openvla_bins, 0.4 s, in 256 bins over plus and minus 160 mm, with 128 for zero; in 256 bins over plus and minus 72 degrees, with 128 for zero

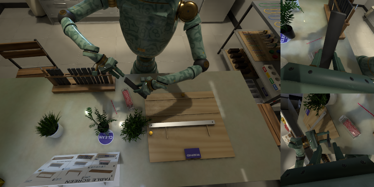R -121 -107 848, 63 53 57, -73 14 67, 36. L -25 -32 942, -72 15 68, 27 -84 47, 33. Base. Camera 1013, 2 -48 -88

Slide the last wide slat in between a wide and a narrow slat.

132 131 133 128 128 128 84 128 128 128 128 128 128 54 128 128 128
